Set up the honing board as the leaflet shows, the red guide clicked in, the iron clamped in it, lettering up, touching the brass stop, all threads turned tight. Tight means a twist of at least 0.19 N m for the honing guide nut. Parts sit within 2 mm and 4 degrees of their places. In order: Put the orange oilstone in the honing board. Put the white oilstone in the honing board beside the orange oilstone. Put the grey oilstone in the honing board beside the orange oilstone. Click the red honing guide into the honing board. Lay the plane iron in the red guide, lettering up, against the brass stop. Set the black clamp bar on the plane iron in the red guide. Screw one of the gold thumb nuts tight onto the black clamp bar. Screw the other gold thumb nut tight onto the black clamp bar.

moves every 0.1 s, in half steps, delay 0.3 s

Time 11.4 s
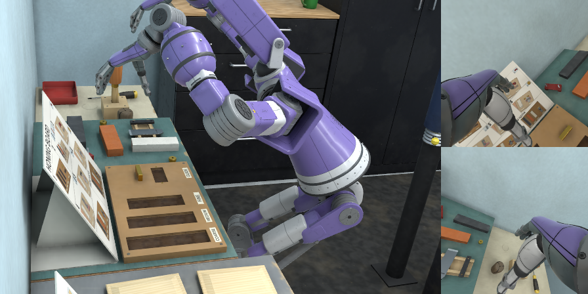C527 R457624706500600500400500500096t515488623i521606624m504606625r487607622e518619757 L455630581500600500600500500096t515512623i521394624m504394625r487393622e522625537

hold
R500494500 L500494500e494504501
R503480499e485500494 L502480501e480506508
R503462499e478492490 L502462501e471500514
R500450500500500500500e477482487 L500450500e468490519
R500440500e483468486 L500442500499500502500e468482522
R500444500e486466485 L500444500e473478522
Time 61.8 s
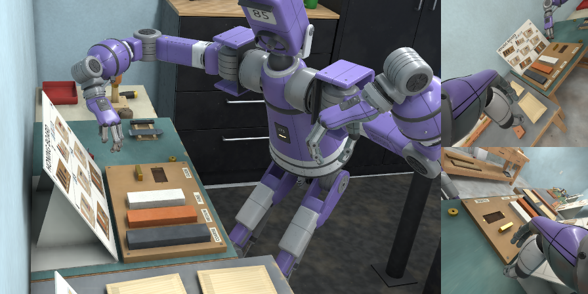C527 R435684610500600499566499425048t515515624i524578626m506579625r490540566e456632687 L573620494500600500600500495030t515476624i521431626m504431625r488430622e635626520

R443538512
R472536505
R493524500
hold
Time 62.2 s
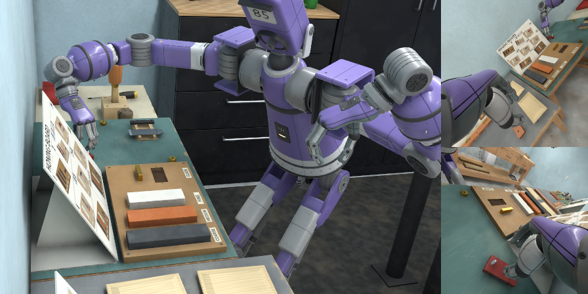C527 R419687614501600499571499430048t515515624i524578626m506579625r490540566e453633678 L573620494500600500600500495030t515476624i521431626m504431625r488430622e635626520

hold
hold
R498510499
R498520499500498500500
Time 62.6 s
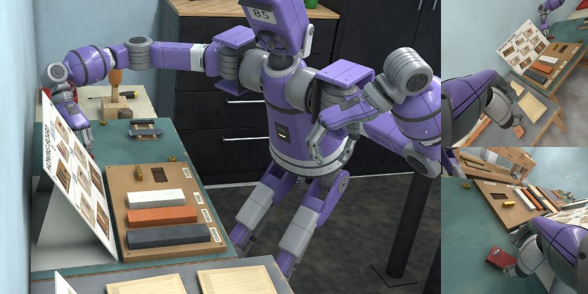C527 R417691614500600500571500430048t515515624i524578626m506579625r490540566e452635674 L573620494500600500600500495030t515476624i521431626m504431625r488430622e635626520

R499530497
R499532497
R499530497
R500526500
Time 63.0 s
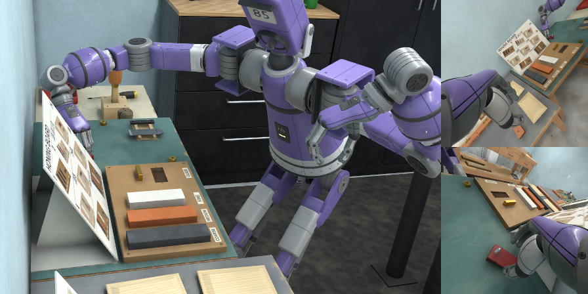C527 R417694614500600500572500431048t515515624i524578626m506579625r490540566e452636674 L573620494500600500600500495030t515476624i521431626m504431625r488430622e635626520

R500514500
hold
hold
hold
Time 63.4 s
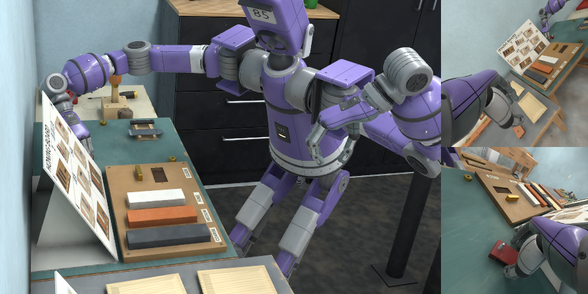C527 R417700613500600500572500431048t515515624i524578626m506579625r490540566e452638672 L573620494500600500600500495030t515476624i521431626m504431625r488430622e635626520

Rt500507500i500493500m500495500
Rt500512500i500488500m500489500
Rt500513500i500487499m500488500
Rt500498500i500493500m500493500
Rt500503499i500496499m500499499
Rt501511497i499495498m500498498r500500498
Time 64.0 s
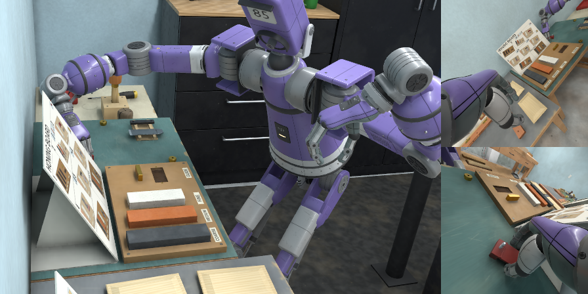C527 R417700613500600500572500431034t515522625i524570626m506571625r490540566e452638672 L573620494500600500600500495030t515476624i521431626m504431625r488430622e635626520

Rt502519496i499494498m500496498r500500497
Rt502519496i499492498m500494498r500500497
R500488500i499491498r500500497
R503470499r500500497
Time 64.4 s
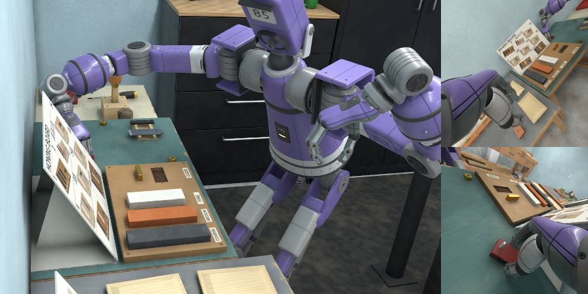C527 R417700613500600500572500431032t515522624i524568626m506569625r490540565e452638672 L573620494500600500600500495030t515476624i521431626m504431625r488430622e635626520

R512444496500492500500r500500497e499474509
R532420493498478499500r500500497e497466508
R547406488499468497500
R553404486498464496500m499493498r500501497
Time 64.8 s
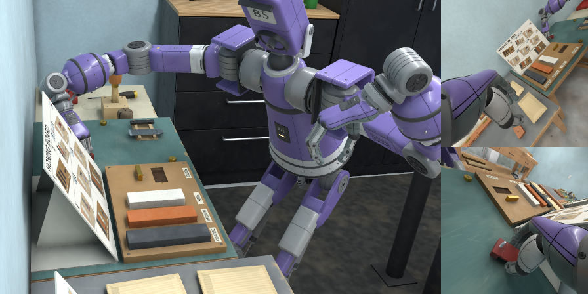C527 R417696613500600500572500431031t515523624i524569626m507569625r490540561e452636673 L572620494500600500600500495030t515476624i521431626m504431625r488430622e635626520

R561414486498462496500
R569432484498462496500
R584452480499460494500i498490498r500501499
R596476474499460494500e499490494
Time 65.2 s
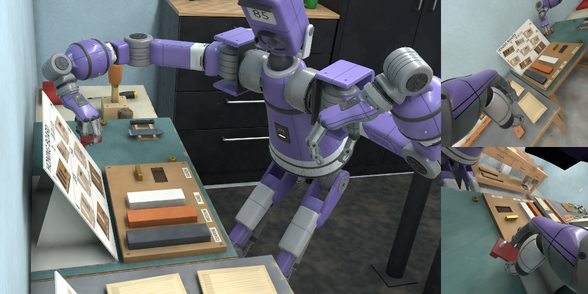C527 R426678611501600499586498448031t515523624i524569626m506569625r490541557e452630674 L573620494500600500600500495030t515476624i521431626m504431625r488430622e635626520

R603494474499462494500
R606498473499462494500r500501499
R603506474502462494500
R597516475502464494500
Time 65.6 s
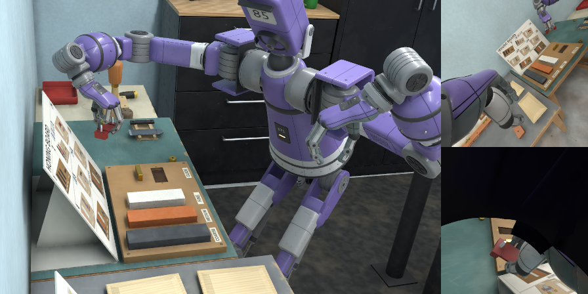C527 R444670607504600498596496474031t515523624i523569626m506569625r490542556e451628673 L573620494500600500600500495030t515476624i521431626m504431625r488430622e635626520

R589536476499462494500
R577558480499462494500e495524458
R565576484499462494500e496526453
R553580486501466496500
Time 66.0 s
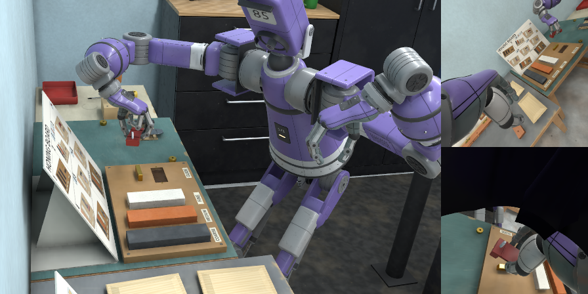C527 R462672602507600501600493497031t515523624i523569626m506569625r490543555e451630669 L573620494500600500600500495030t515476624i521431626m504431625r488430622e635626520

R538570490501474496500
R521552495499486497500
R507532497
R502512501500500500500
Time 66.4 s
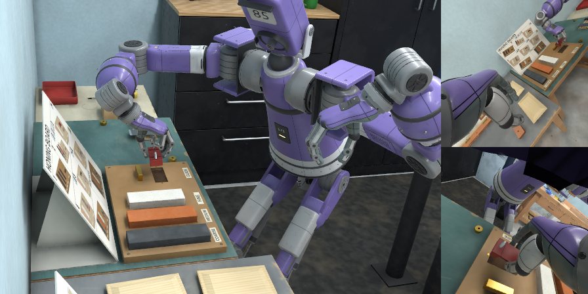C527 R477687599510599503596490525031t515523624i523569626m506569625r490543555e450637658 L573620494500600500600500495030t515476624i521431626m504431625r488430622e635626520

R502502501
R500498500
hold
R498500499
